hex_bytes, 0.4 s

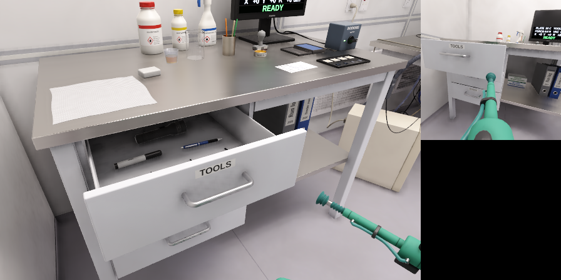R 243 415 425, -67 0 74, 72 -26 65, 40. Camera 457, 0 53 85, 100 -1 0

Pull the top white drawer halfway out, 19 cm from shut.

80E80580D800800800000
